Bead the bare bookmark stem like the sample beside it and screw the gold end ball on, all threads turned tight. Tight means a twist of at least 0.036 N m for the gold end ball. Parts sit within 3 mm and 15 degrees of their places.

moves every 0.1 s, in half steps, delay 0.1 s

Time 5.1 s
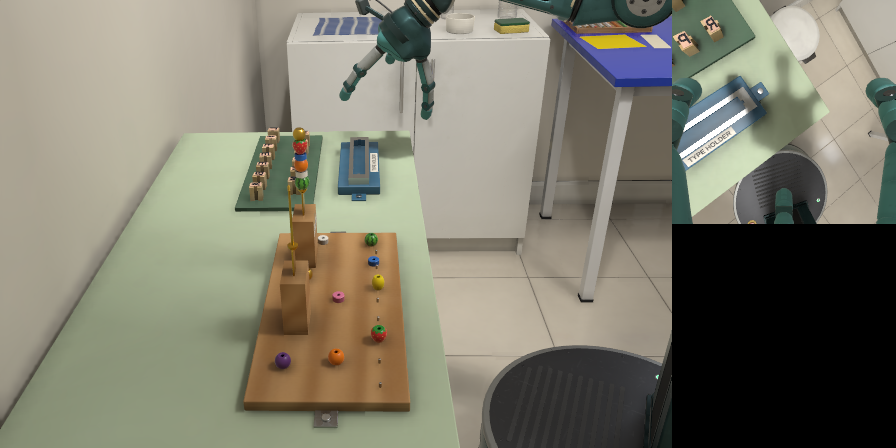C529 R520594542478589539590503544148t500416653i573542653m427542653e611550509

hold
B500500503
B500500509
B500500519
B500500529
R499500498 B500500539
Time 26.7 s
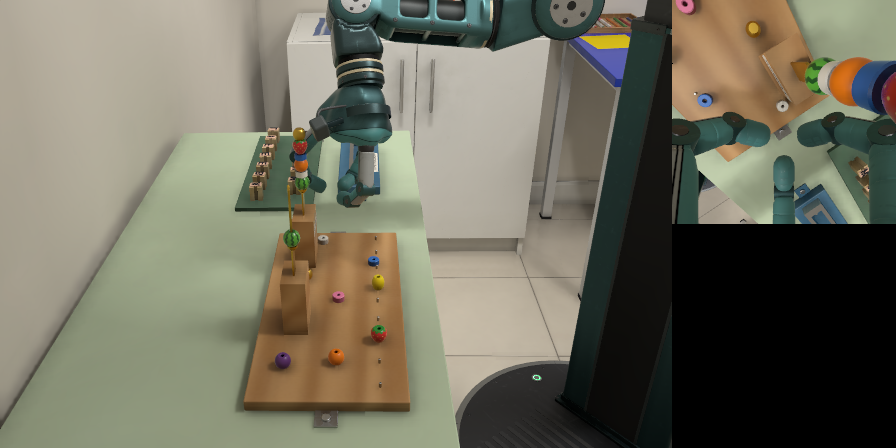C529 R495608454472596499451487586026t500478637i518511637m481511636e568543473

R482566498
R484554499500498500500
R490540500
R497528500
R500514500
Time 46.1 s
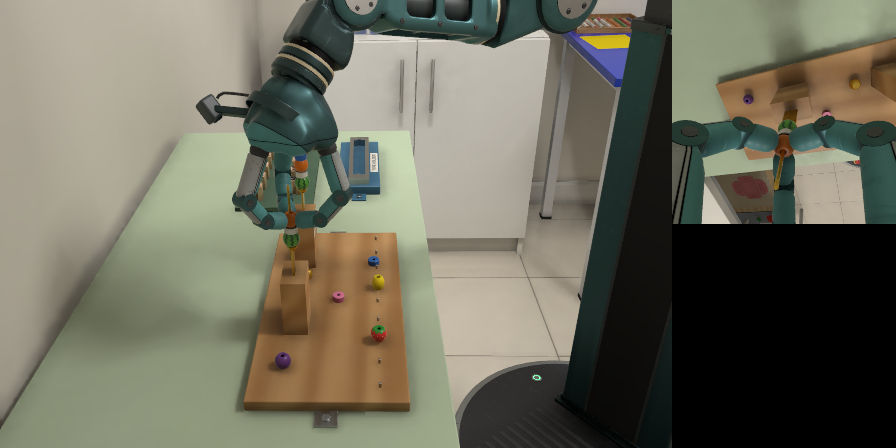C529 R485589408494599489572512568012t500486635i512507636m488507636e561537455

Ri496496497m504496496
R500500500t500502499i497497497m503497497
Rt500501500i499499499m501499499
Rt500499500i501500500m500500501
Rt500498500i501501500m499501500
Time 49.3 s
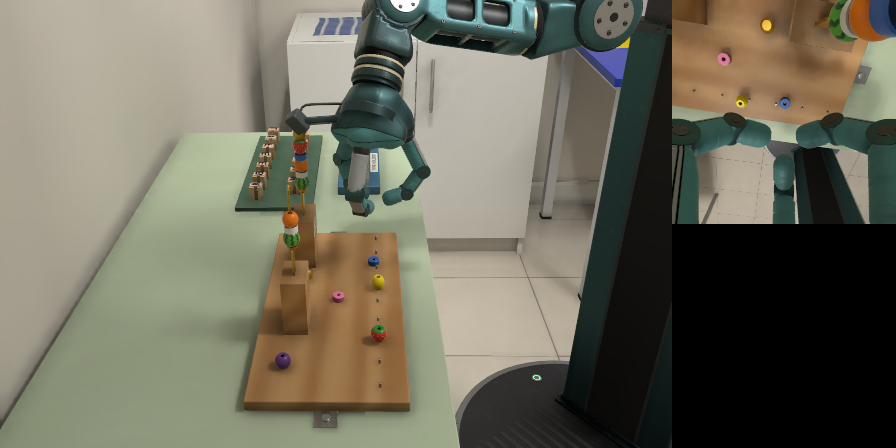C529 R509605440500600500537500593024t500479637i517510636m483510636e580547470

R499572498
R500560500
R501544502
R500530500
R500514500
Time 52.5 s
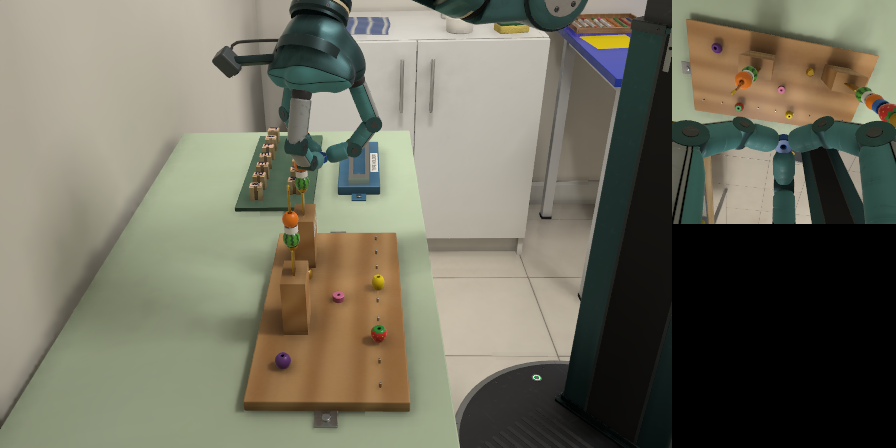C529 R491574416500600500537500593011t500486636i512507635m488507636e555534455

R471486462
R481496474
R491504487
hold
hold
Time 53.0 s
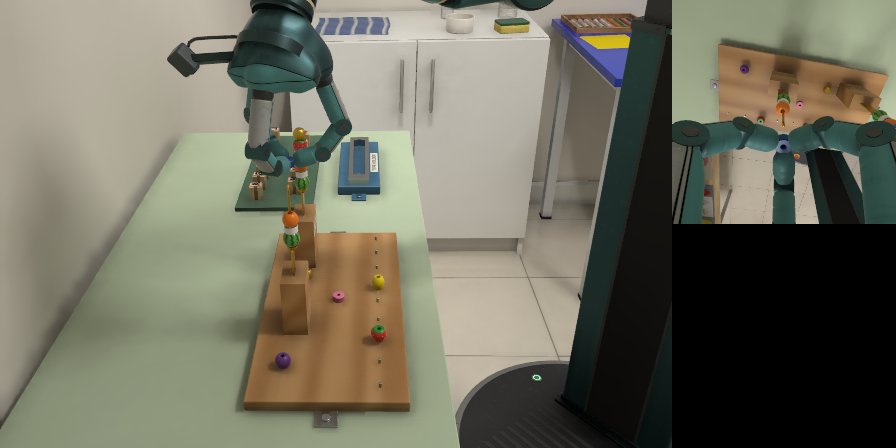C529 R486572409500600500537500593011t500486636i512507635m488507636e551530451

R500500500
hold
hold
R500508500
R500518500
R501522502
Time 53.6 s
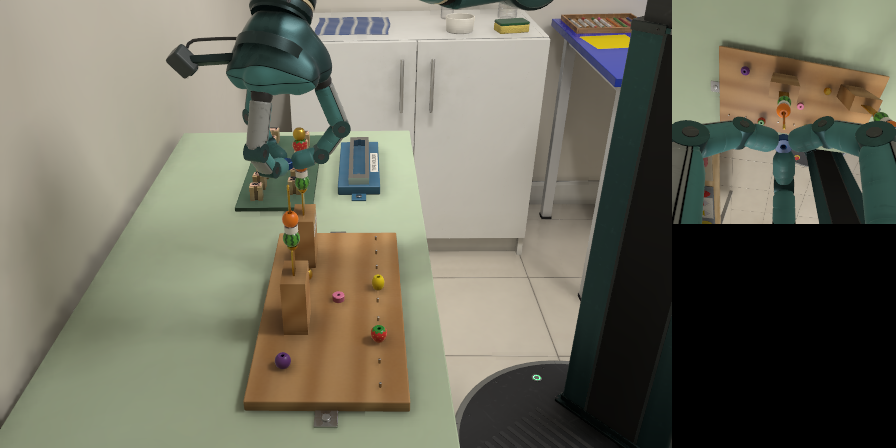C529 R485573409500600500537500593011t500486636i512507635m488507636e551530452

R500518500
R500514500
R500510500
R500508500i498497499m502497498
R500508500i498497499m502497498
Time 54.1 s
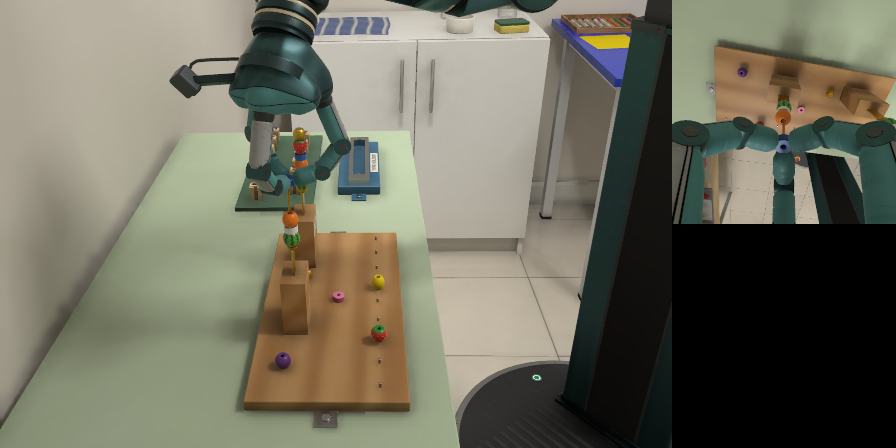C529 R485578409500600500537500593011t500486636i512507635m488507636e552531452

R500512500i498497499m502497498
R500516500i498497498m502497498
R500524500i498497498m502497498
R500528500i498497498m502497498
R500526500i498497498m502497498
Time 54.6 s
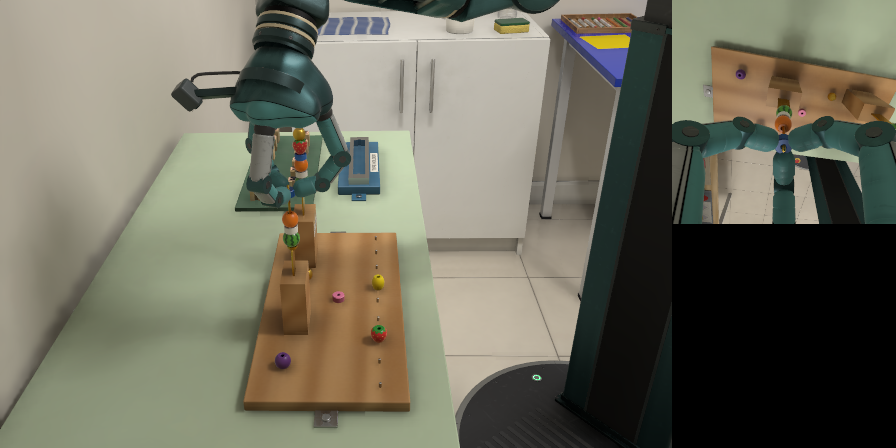C529 R485582409500600500537500593011t500486636i512507636m488507635e552531452

R500518500i498497498m502497498
R500510500i498497498m502497499
Ri498497498m502497499
Ri498497498m502497498
Ri498497498m502497498
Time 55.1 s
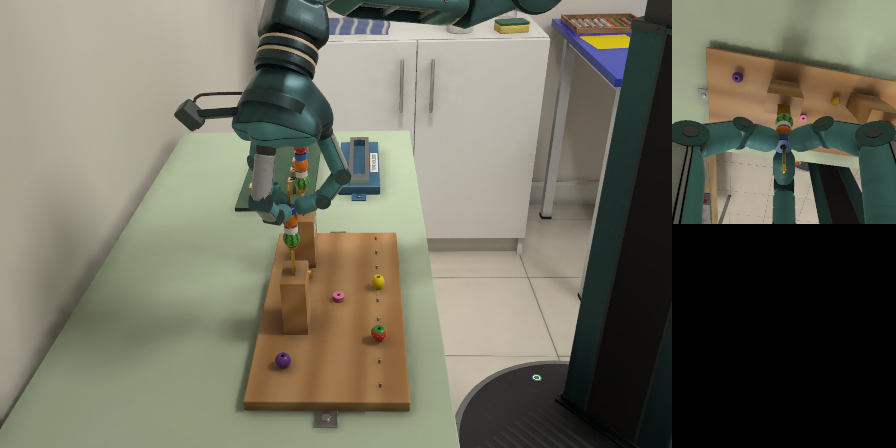C529 R485586409500600500537500593011t500486636i512507636m488507636e552531452

Ri498498498m502498498
Rt500501500i499499500m500499500
Rt500499500i501500500m499500500
Rt500498500i501501500m499501500
Rt500498500i502501500m498501500
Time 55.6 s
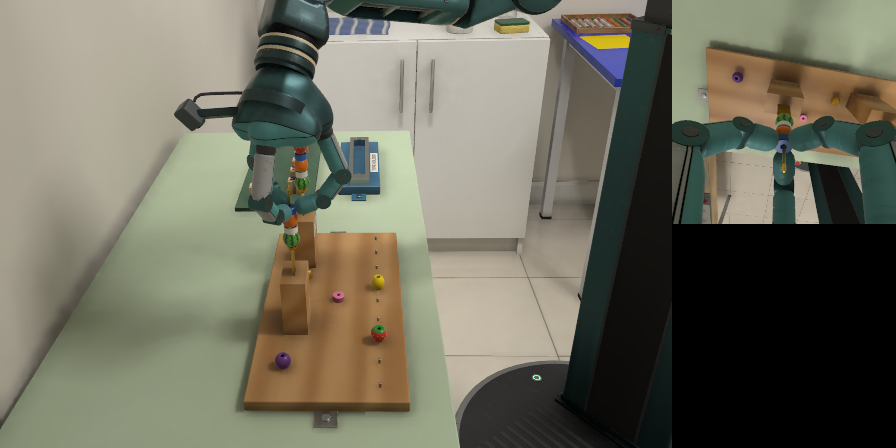C529 R485586409500600500537500593013t500485636i512507636m487507636e552531452

Rt500497500i502501500m498501500
Rt500496500i504503500m496502500
Rm496502500
Rt500498500i503502500
hold
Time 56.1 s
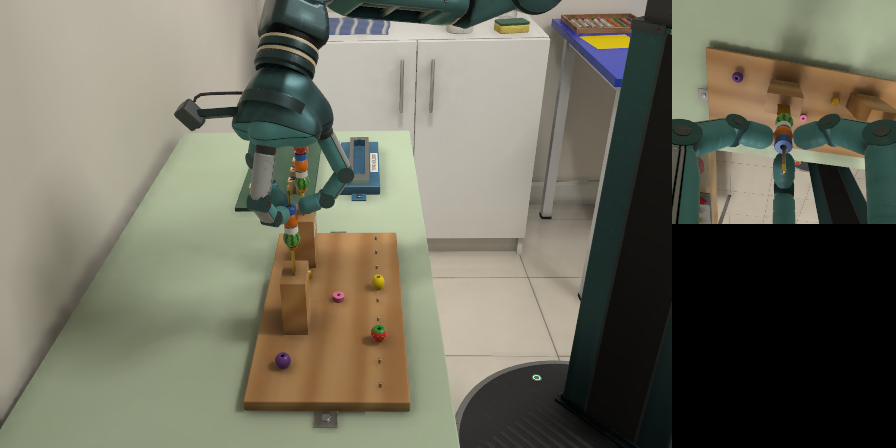C529 R485586409500600500537500593022t500480636i516510636m483510636e552531452

hold
hold
R500496500
R500484500
R500468500
R500448500
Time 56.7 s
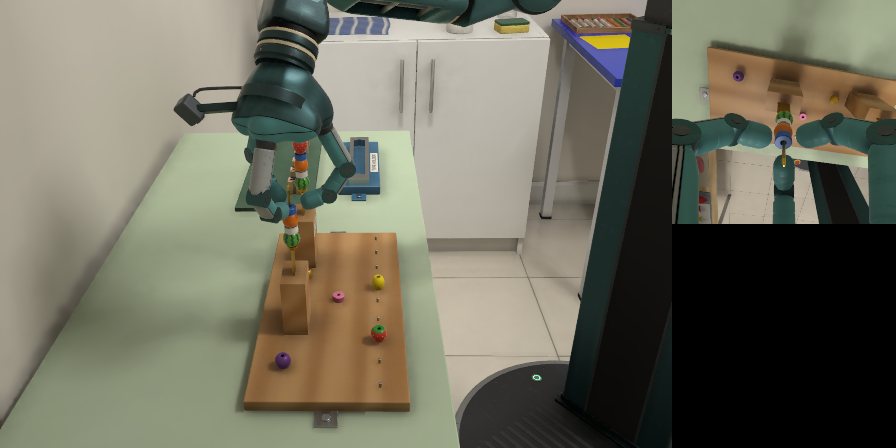C529 R485582409500600500537500593024t500480636i518510636m482510636e552531452

R503438500
R517452493
R534482486
R548524481
R552556480500498500500
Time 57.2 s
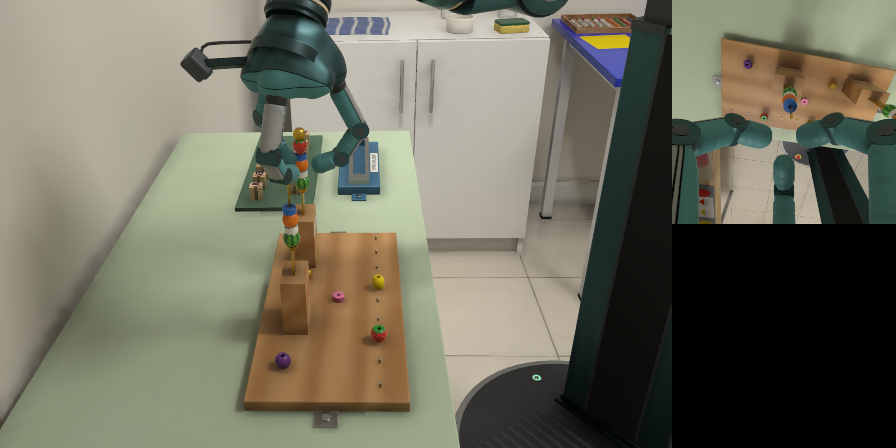C529 R492575406500600500537500593024t500480636i518510636m482510636e556533451

R554570479
R552572480500498500500
R550572481
R549574482
R540580484
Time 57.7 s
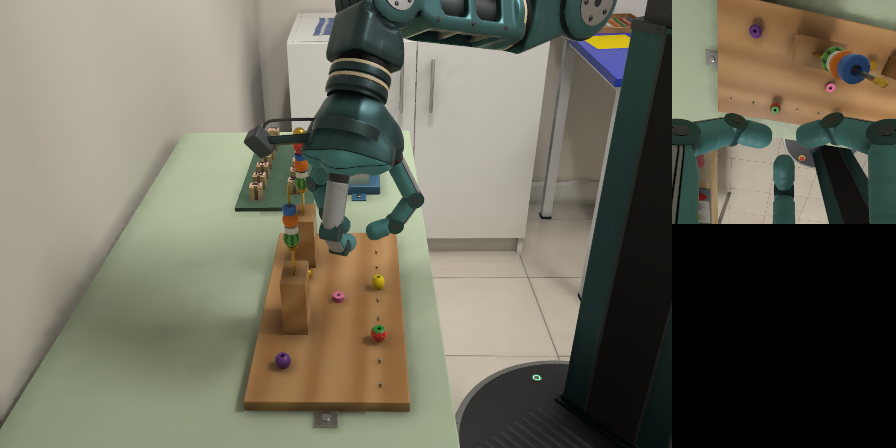C529 R505594401500600500536500593024t500480636i518510636m482510636e568540453

R526582489
R514582495
R504580499
R500568500
R498554501
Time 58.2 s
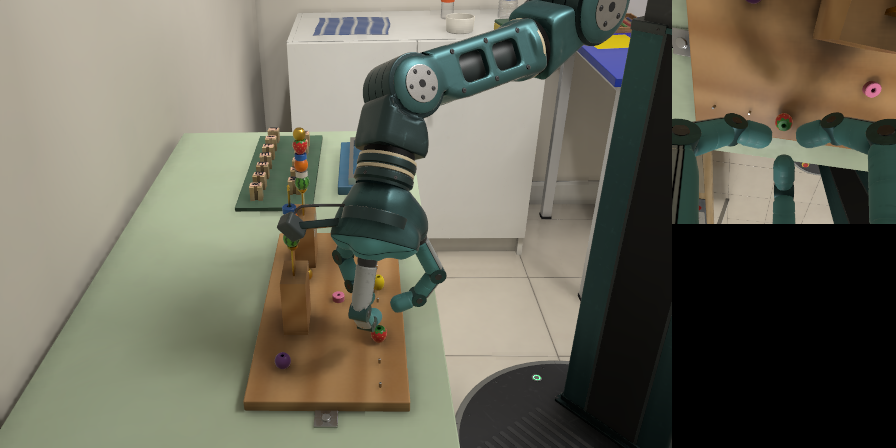C529 R509615400500600500536500593024t500480636i518510636m482510636e568540452

R500540500
R500528500
R500514500500498500500
hold
hold
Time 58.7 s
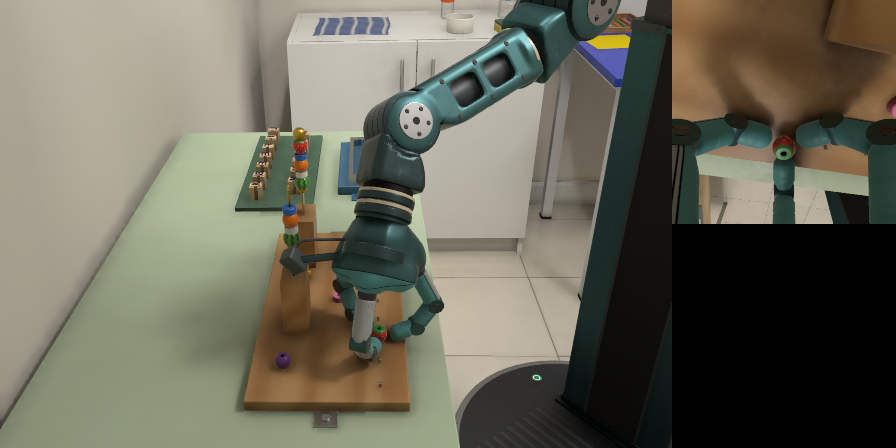C529 R509622400500600500535500594024t500480636i518510636m482510636e566538450

Rt500503500i498499500m502499500
Rt500505500i496498500m504498500
hold
Rt500504500i496498500m504498500
Rt500503500i496498500m504498500
Rt500499500i499500500m501500500
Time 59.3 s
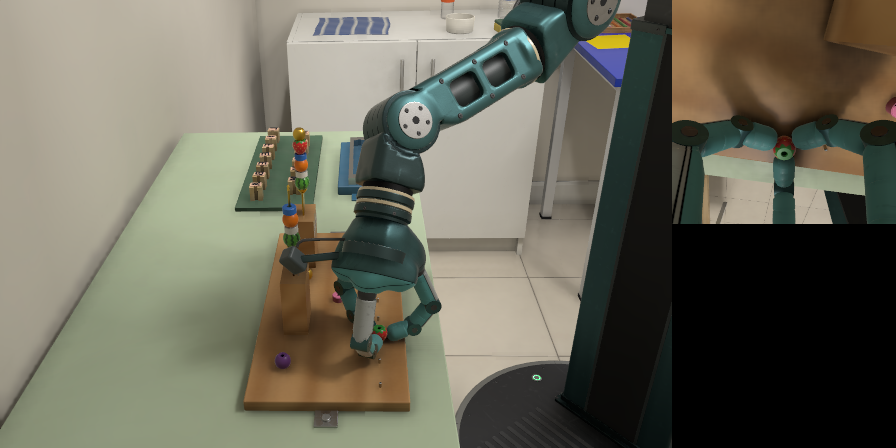C529 R509622400500600500535500594015t500485636i514508637m486508636e566539450

Rt500501498i497498497m503498497
Rt500503497i494497495m505497495
R500498500m505497496
R500486500i496497497
R500472500
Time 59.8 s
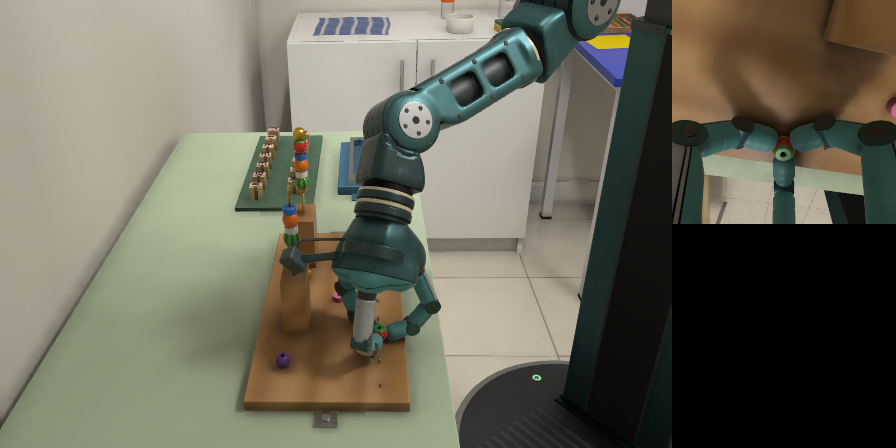C529 R509621400500600500535500594013t500485635i513507635m487507635e566539451

R500452500
R500436500
R498418501
R494408502
R482400506
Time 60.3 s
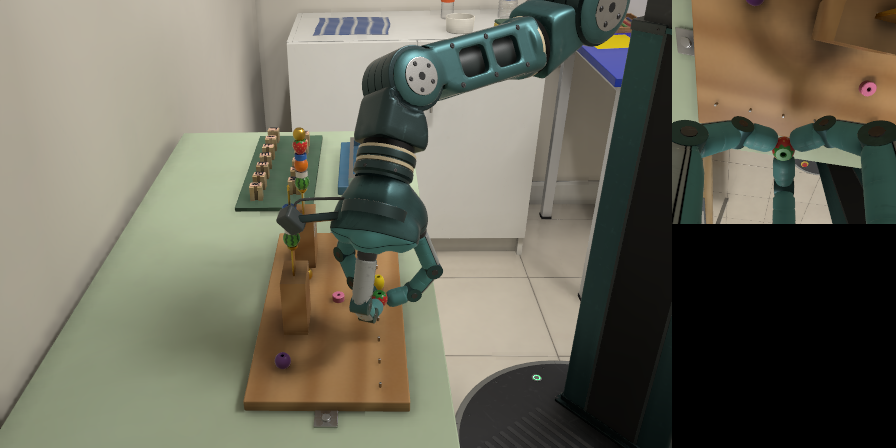C529 R509605400499600500535500594013t500485635i513507635m487507635e570541453

R469402512
R452412519
R440422523
R436434524
R437442523
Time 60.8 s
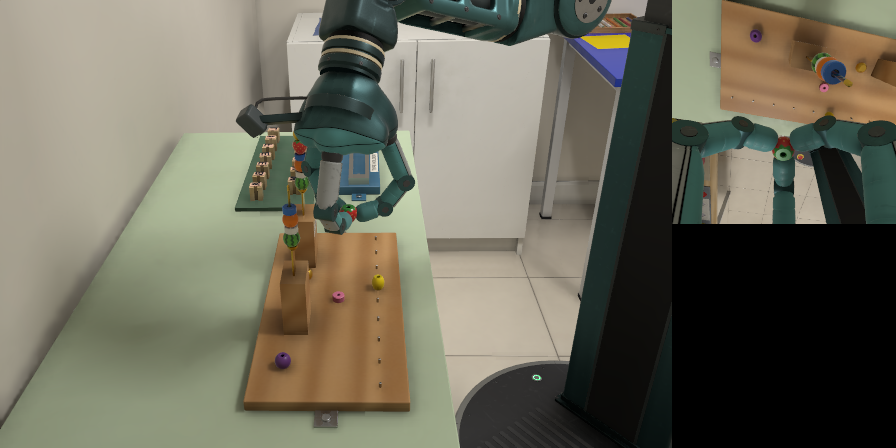C529 R498581404500600500535500594013t500485635i513507635m487507635e559536452

R448454520
R457464516
R471482511
R480494507
hold
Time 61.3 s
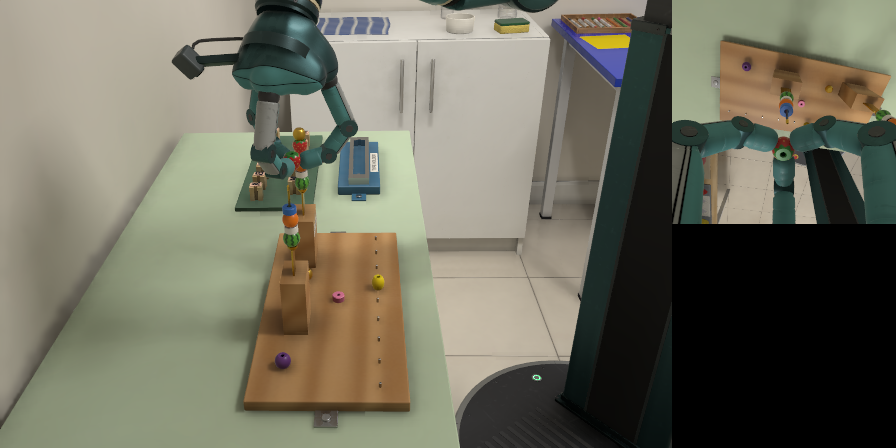C529 R486572409500600500535500594013t500485635i513507635m487507635e550530451

hold
Ri496497498m504497498
hold
hold
R500508500
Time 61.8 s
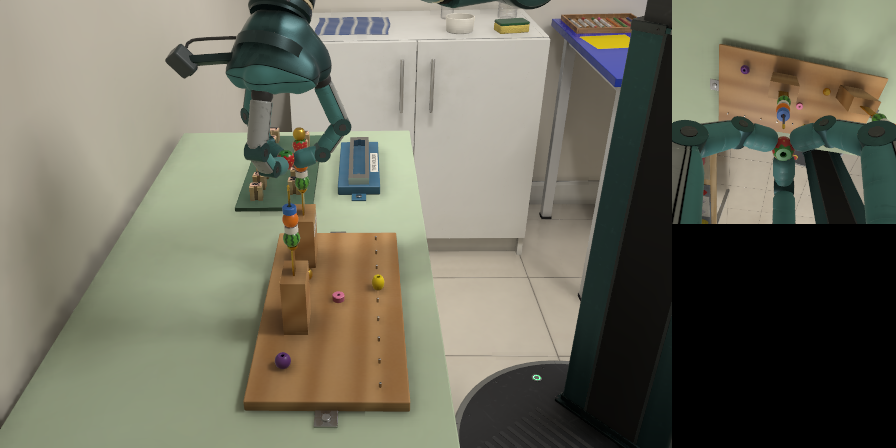C529 R485572409500600500535500594013t500485635i513507636m487507635e550530451

R500516500i496497497m503496497
R500520500i496497497m503496497
R500518500i496496497m503496497
R500514500i496496497m503496498
R500510500i496496497m503496498
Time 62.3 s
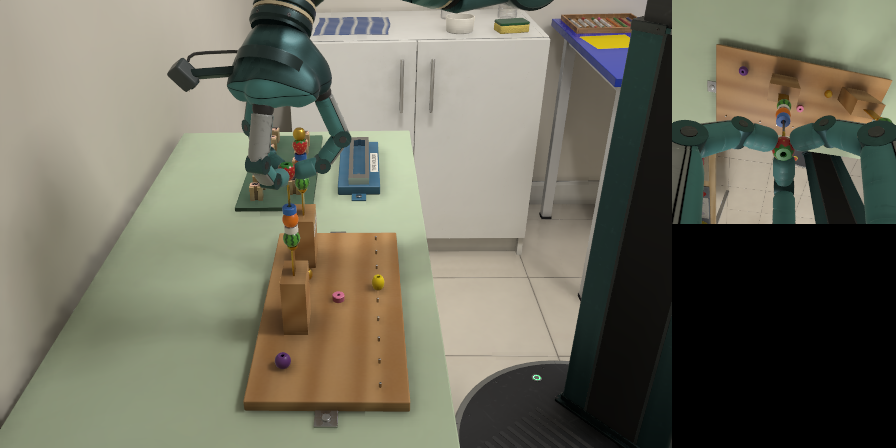C529 R485576409500600500535500594013t500485635i513507636m487507635e551530452

R500508500i496496497m503496498
R500510500i497496497m503496497
R500514500i497496497m503496497
R500520500i497496497m503496497
R500522500i497496497m503496497
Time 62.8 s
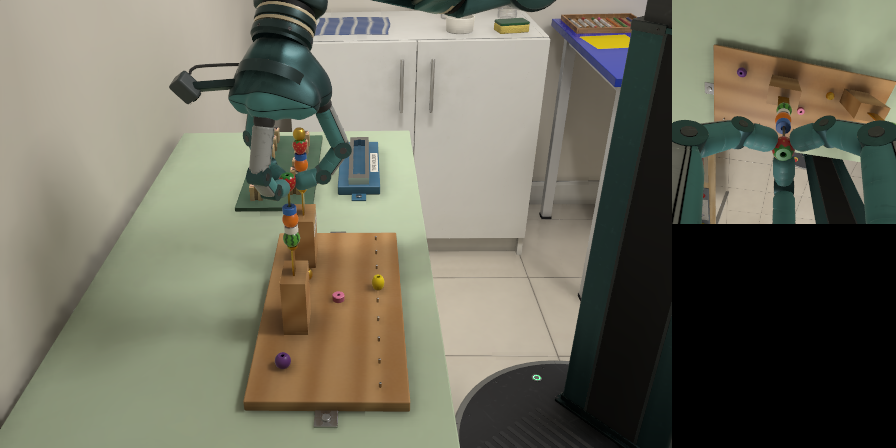C529 R485579409500600500535500594013t500485635i513507635m487507635e551530452

R500522500i497496497m503496497
Ri497496497m503496498
R500504500i497496497m503496498
Ri497496498m503496498
Ri497496497m503496497
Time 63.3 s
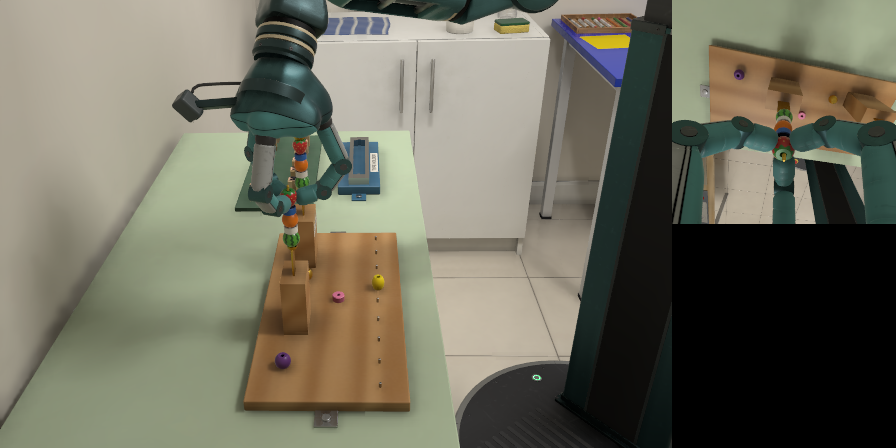C529 R485583409500600500535500594013t500485635i513507635m487508635e552531452

Ri498497498m502497498
Rt500501499i499499499m501499499
Rt500499500i501500500m499500500
Rt500498500m499501500
Rt500498500i501501500m498501500
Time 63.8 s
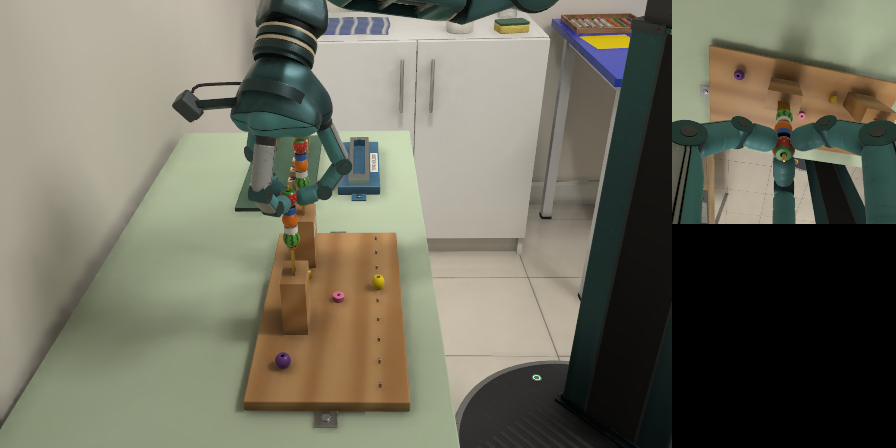C529 R485583409500600500535500594015t500484635i514508636m486508636e552531452

Rt500497500i502501500m498501500
Ri503502500m498501500
Rt500498500m498501500
Rt500498501
Ri501501501m499501501
hold
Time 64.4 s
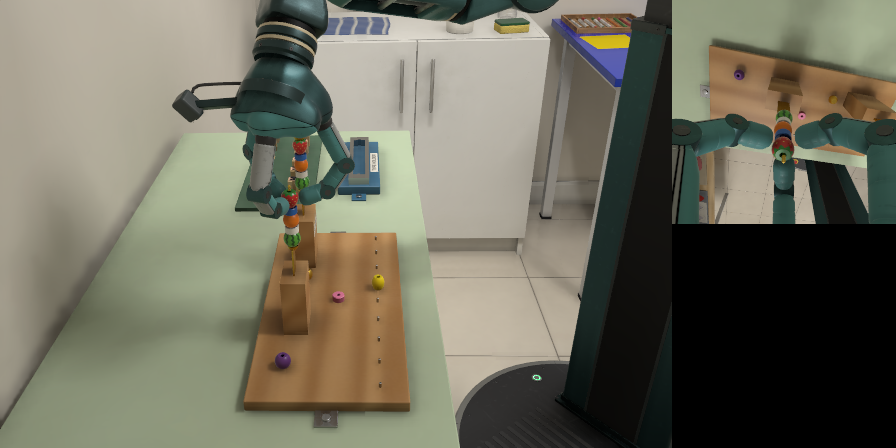C529 R485583409500600500535500594024t500480636i517510636m483510636e552531452

hold
R500496500
R500482500
R501466502
R506454508501494502500
R510456517503486505500
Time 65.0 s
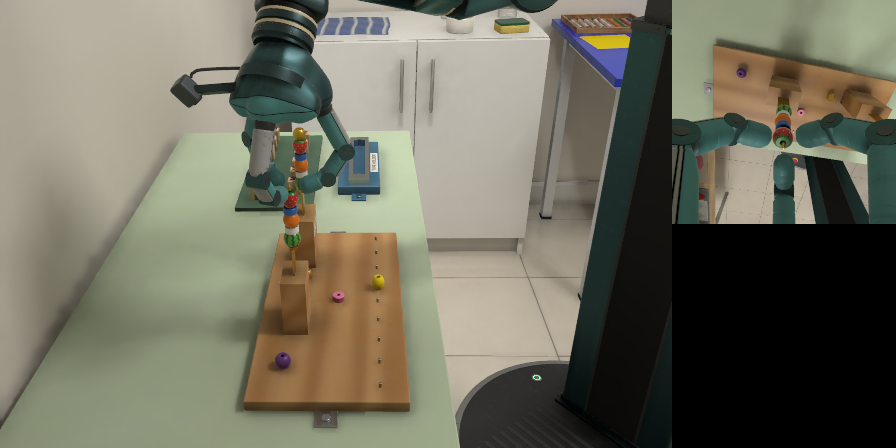C529 R486577409499600500534500594024t500480636i517510637m483510637e552531452

R514478527506478508500
R519504533507472510500
R521520537508470511500
R520524538508470511500
R518526536508470511500
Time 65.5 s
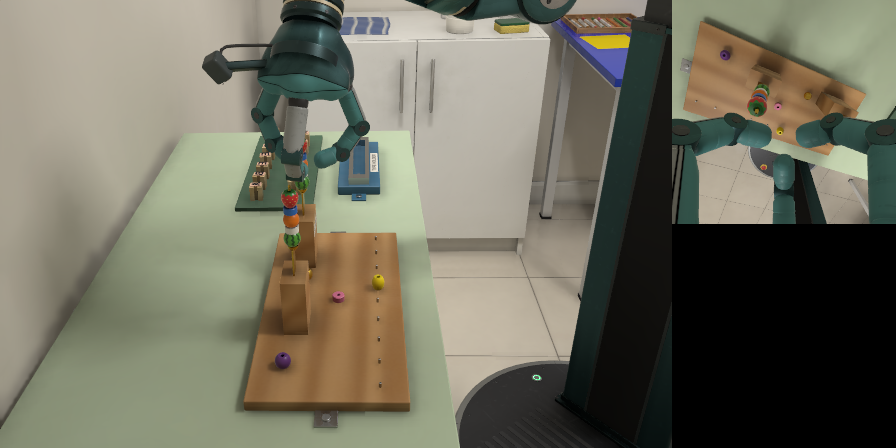C529 R490577418489599505510496599024t500480636i517510637m483510637e558536457

R520526535508470511500
R520528535508470511500
R517536537507472510500
R506556533506476508500
R495576528505482507500
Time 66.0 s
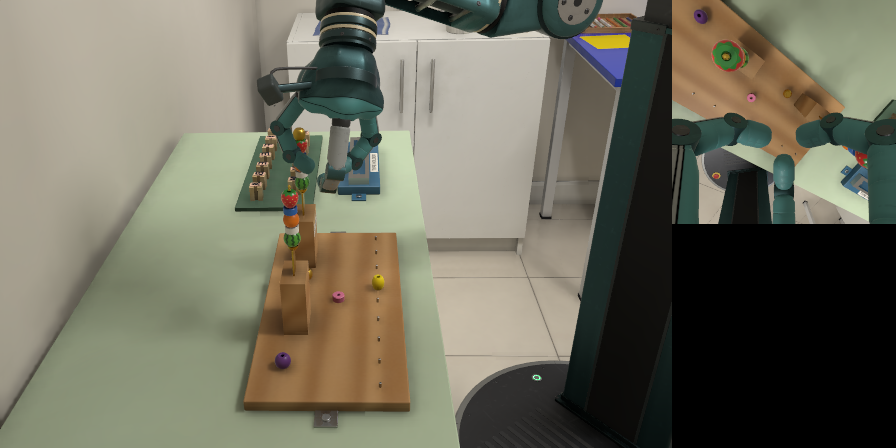C529 R494587428477597507484489598024t500480636i517510637m483510637e566541462

R486588518
R479592512501498502500
R476590507
R477584506
R482572506500500500500
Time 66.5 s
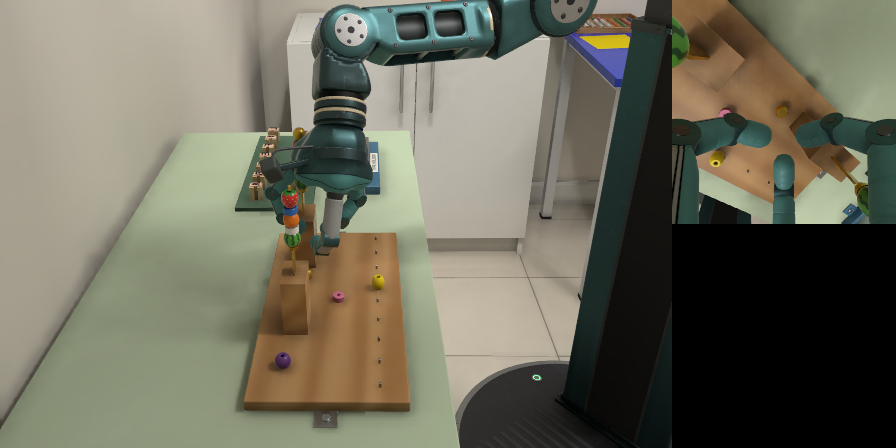C529 R489611431475597507481488597024t500480636i517510637m483510637e562539462

R486560505
R492544503
R496532501
R498516501
R500504500
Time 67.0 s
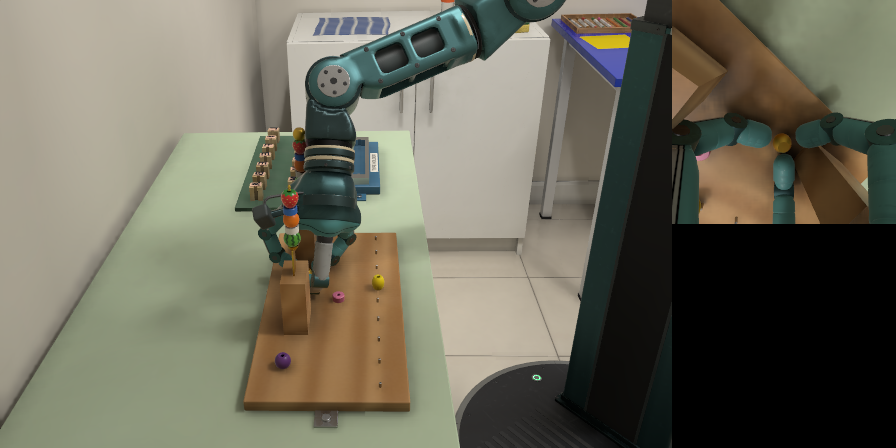C529 R486621432475597508481488597024t500480636i517510637m483510636e554535461

hold
Rm499500500
Rt500503500i498499500m502499500
Rt500505500i496497500m504498500
Rt500505500
Rt500504500i496497500m504498500
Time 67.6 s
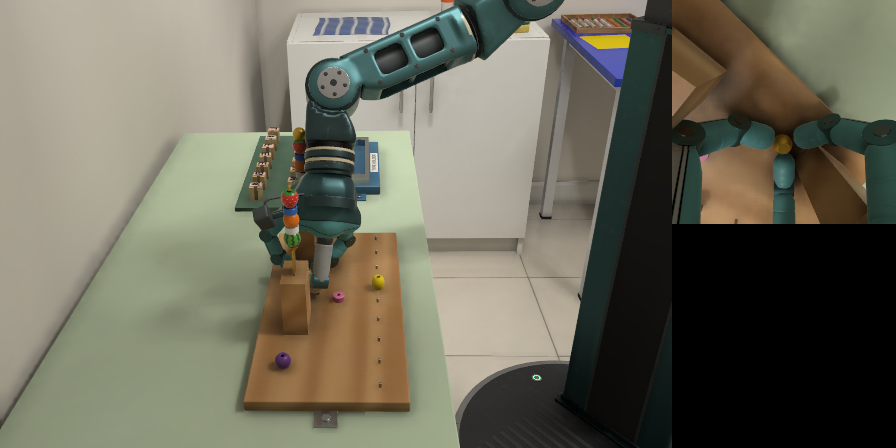C529 R487622432475597507481488597016t500484636i514508637m485508637e555535461

Rt500504500i496497500m504497500
Rt500504500i496497500m504497500
Rt500500499i499499499m501499499
Rt500501498i496498497m503498497
Rt500503497i494497495m506497495
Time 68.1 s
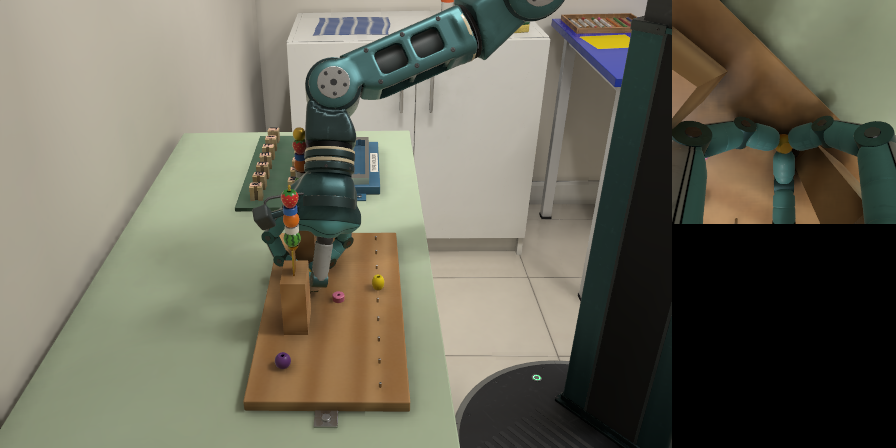C529 R487621432475597507481488597011t500486636i512507637m488507637e555535461

hold
R500498500
R502486499
R504470499
R509452496
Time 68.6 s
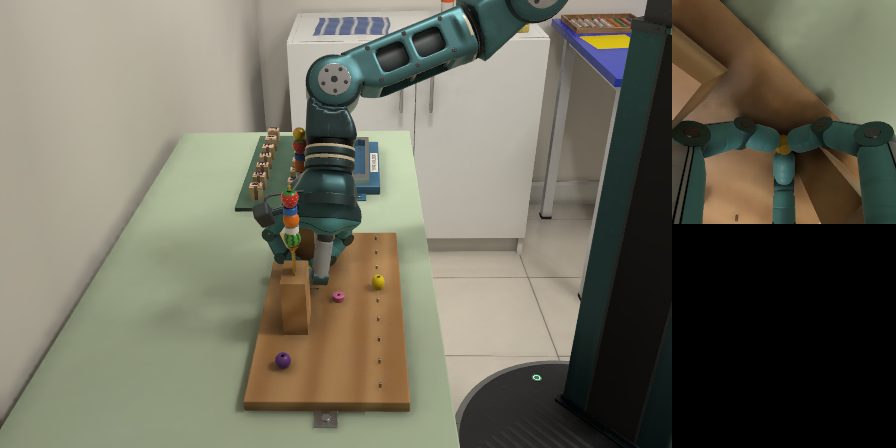C529 R487618432475597507481488597010t500487636i511506636m488507636e557536461

R517436496
R520420493
R521408488
R514400478
R506400467
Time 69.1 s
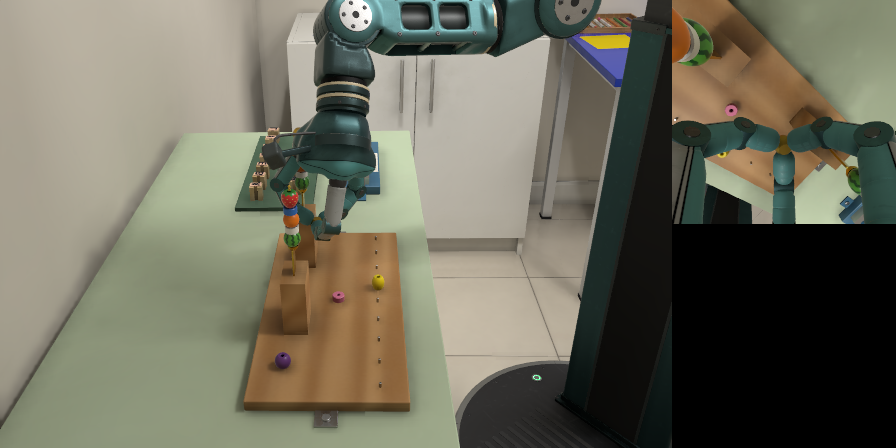C529 R491597429475597507481488597010t500487636i511506636m488507636e565541462

R492404454
R483412446
R479422443
R479432446
R480444455
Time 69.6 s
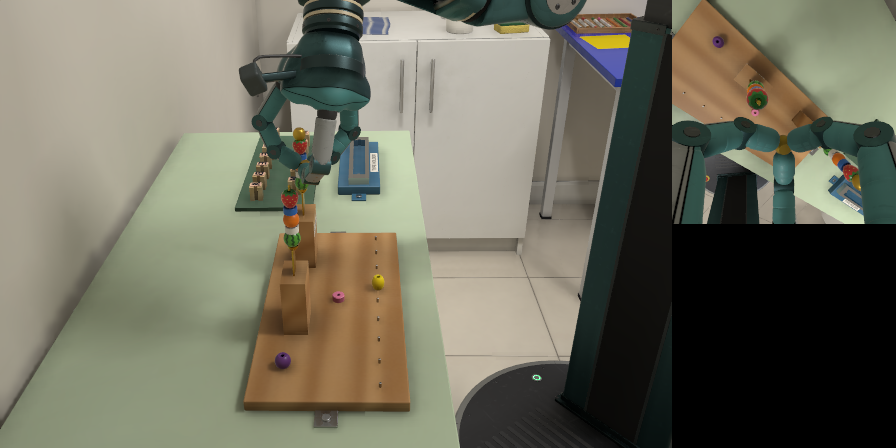C529 R488574415475597508481487597010t500487636i511506636m488507636e556535454

R484456464
R490472475
R493488483
R497498492
hold
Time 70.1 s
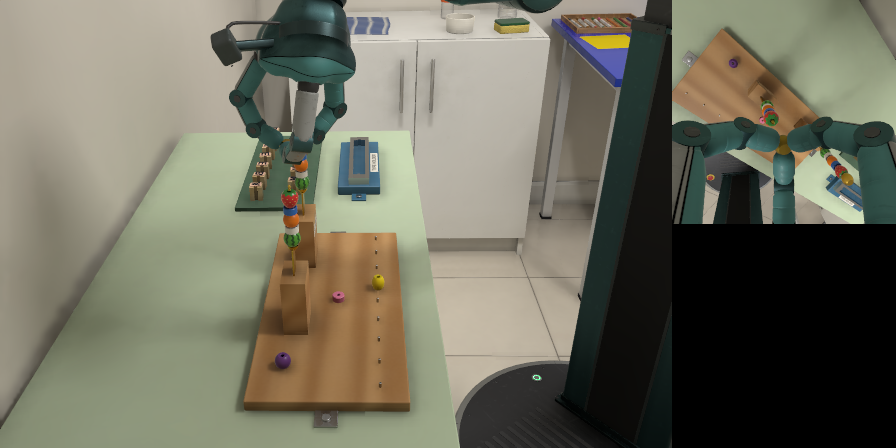C529 R485568409475597508481487597010t500487636i511506636m488507636e552530450

hold
R500516500
R500532500
R502538499i496497497m505496495
R499536498
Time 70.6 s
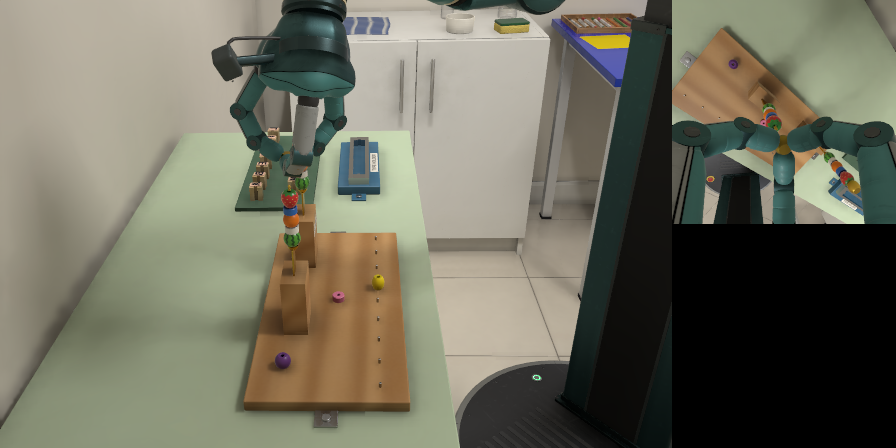C529 R485573409476597508481488597010t500487636i511506636m488507636e553531450

R500526500
R500516500m505496496
R500508500
R500506500
R500506500
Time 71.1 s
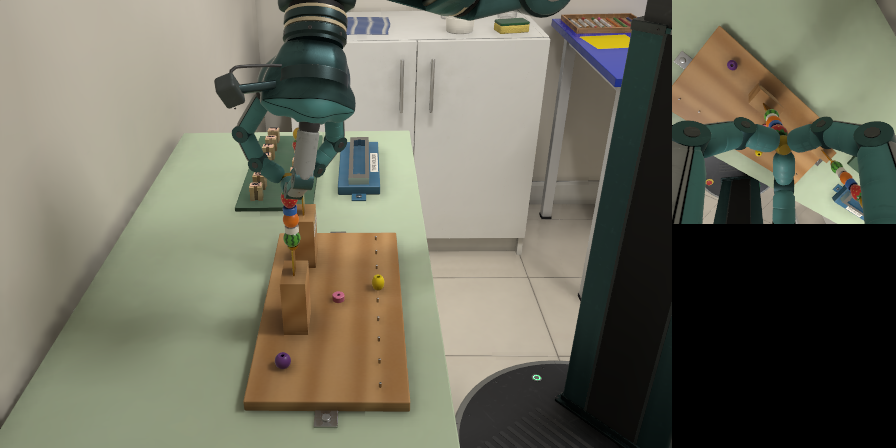C529 R485577409475597507481488597010t500487636i511506636m488507636e554532451

R500506500m505496496
Rm505495496
Rm505495496
Rm505495496
Rm505495496
Rt500502499i497498498m504497497
Rt500501499i499499499m501499499
R500502500500498500500t500499500i501500500m499500500
Rt500498500m499501500
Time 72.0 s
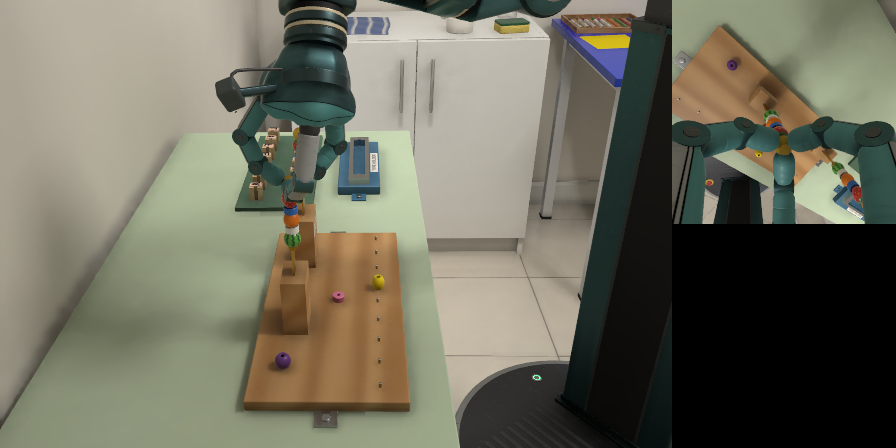C529 R485578409475597507480488597011t500486635i512507636m487507636e554532451

R500502500500496497500t500498500i502501500m498501500
R500502500499488491500t500497500i502501500m498501500
R498502501497478482500t500497500i503502500m497502500
R498500501497472478500t500498500i502501500m499501500
R497498500495470476500i502501500
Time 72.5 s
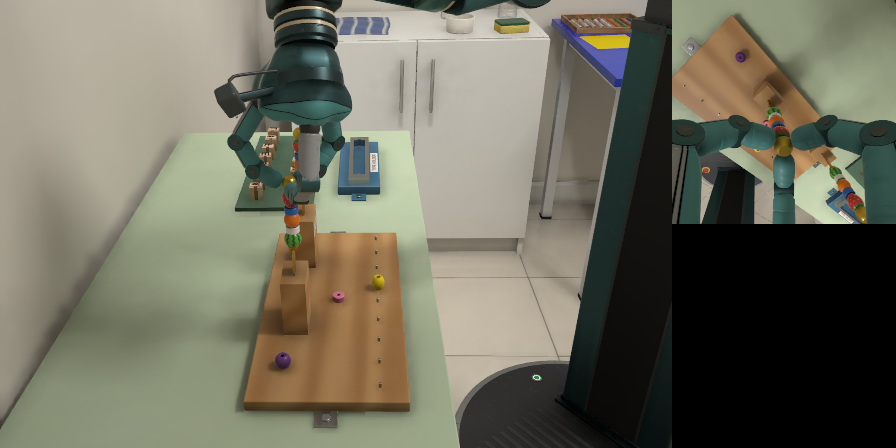C529 R485578409485599503465492593019t500482636i515508636m484509636e548527450

R498500501498472477500
R498500501498468480500t500499501m500500501
R500500500500454486500m499500501
R500500500501442494500
R502500499499446498500
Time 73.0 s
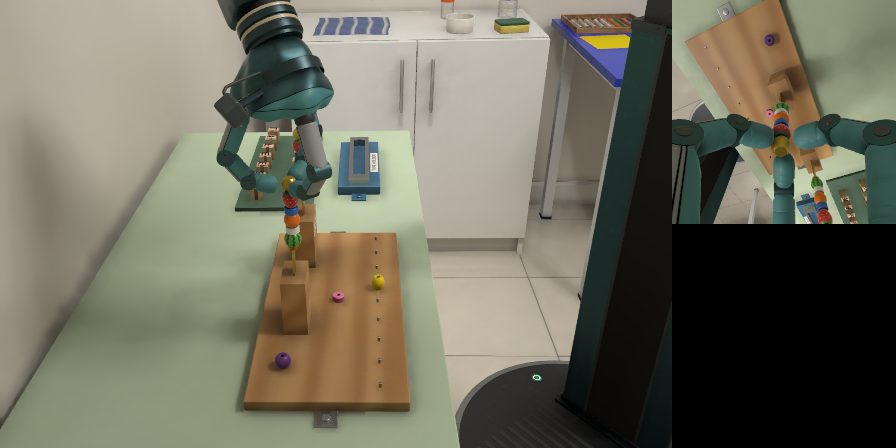C529 R485579409500600500432500574020t500481636i516509636m484509636e534510447

R502500499499470498500
R501500502500492500500
R501500502
hold
hold
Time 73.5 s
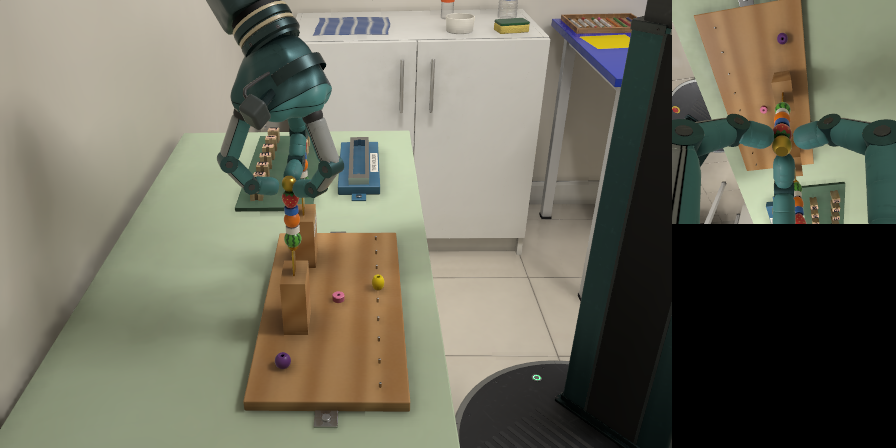C529 R486578409500600499423500564020t500481636i516509636m484509637e531505445

Rt500505500i496498501m504497500
R500500500500504500500
R500500500500512500500t500505500i496498500m505497500
R500500500500524500500t500502500m502499500
R500500500500554500500t500501499i497498498m503499498
R500502500500582500500t500502497i495497496m504497496
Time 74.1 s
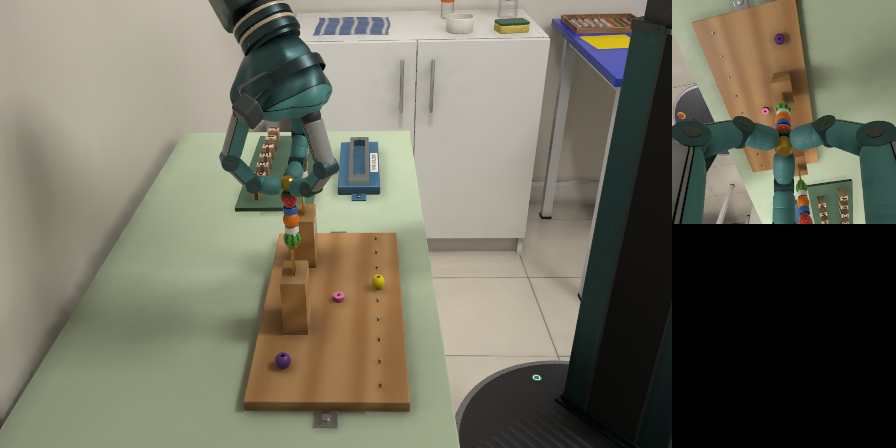C529 R485578409500600500433500574013t500486637i513507637m487507637e535513448

R501502502500600500500
R503500500500608500500i496498497
R502500499500612500500
R502500499500612500500
R502498499500612500500t500502499
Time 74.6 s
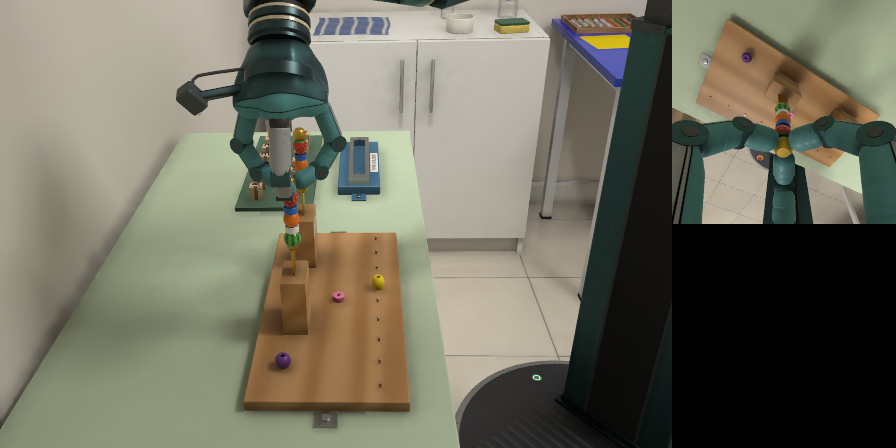C529 R485579409500600500522500598011t500486636i512507636m488507636e551530452

R500498497500612500500
R500500497500580503500
R500500497500534503500
hold
hold
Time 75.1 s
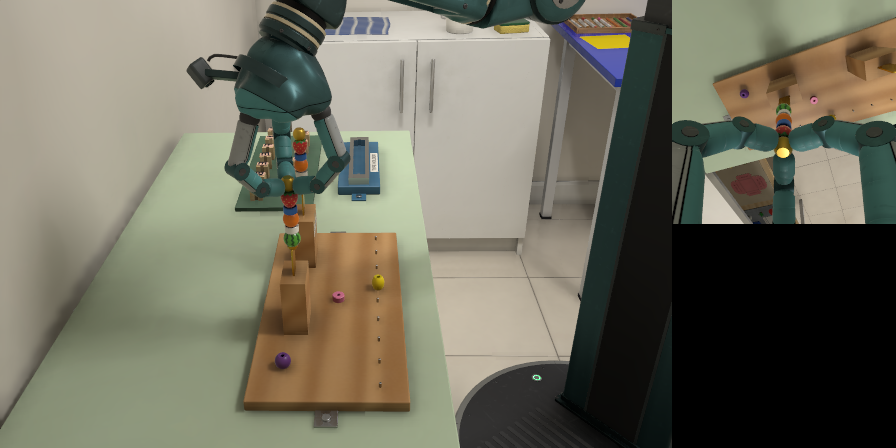C529 R486579409499600500578501563011t500486636i512507636m488507636e557534450

Ri497498498m503498498
R501500502500496500500t500501499i499499499m501499499
R501500502500488500500t500499500i501500500m499500500
R500500500502474499500
R500500500502440499500t500498500i501501500m499501500
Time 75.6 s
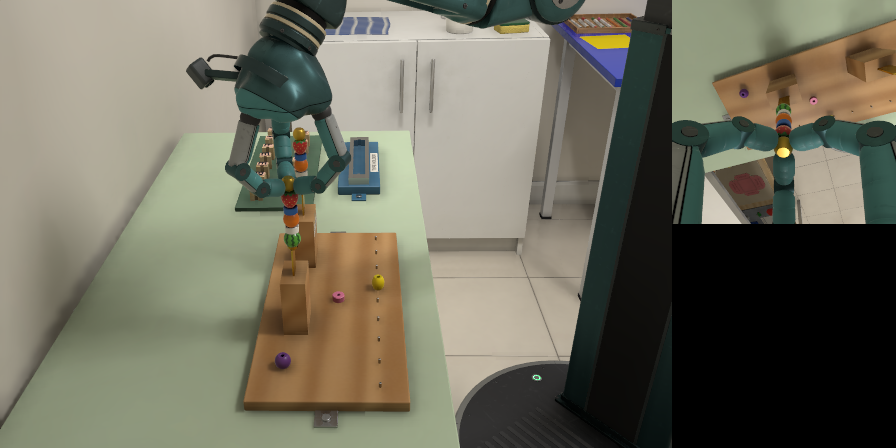C529 R486579409499600500573501568013t500485636i513507636m487507636e556533451

R498500501499408498500t500498500i502501500m498501500
R498500501499390498500t500497500
R498500501500388500500t500499500i502501500m498501500
R498500501500386500500t500499500
R499498498497390500500i501501500m499501500
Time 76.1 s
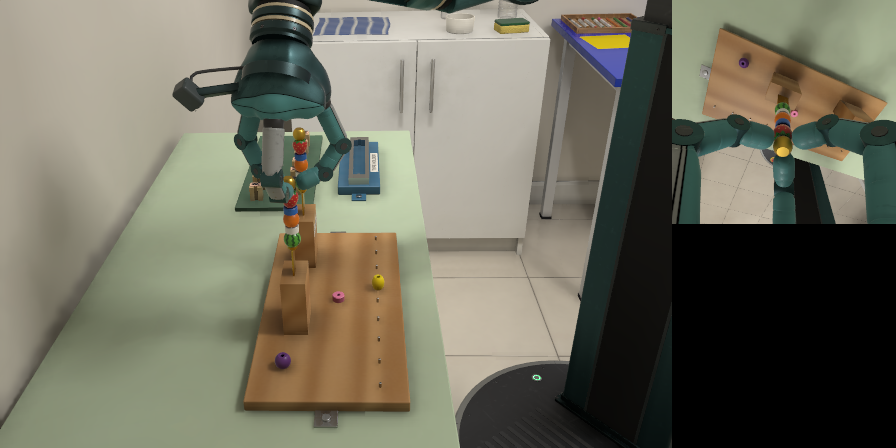C529 R486579409500600501495499600019t500482636i515509636m485509636e544524451

R499498498497406500500
R499500498500422500500
R499500498500430500500
R500498500500452500500
R501500502500480500500
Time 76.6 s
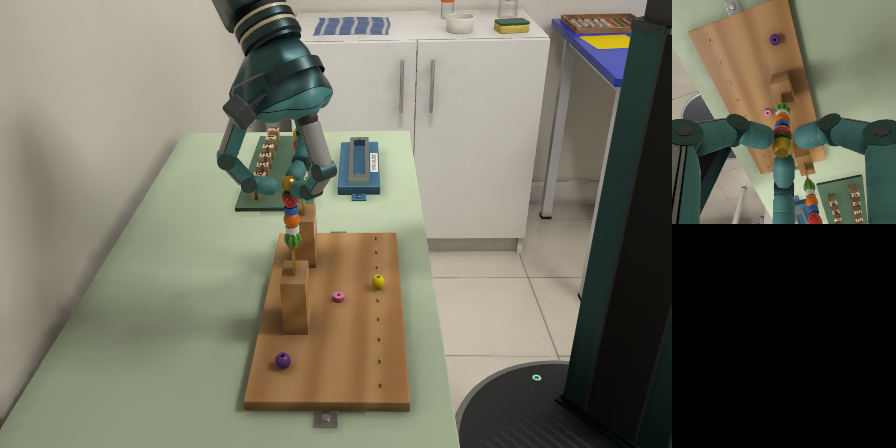C529 R485579409500600499426500567020t500482636i516509636m484509636e531505445

hold
hold
Rt500501501i499499500m501499500
R500500500500504500500t500505501i496498500m504498500
R502500499500512500500t500505500
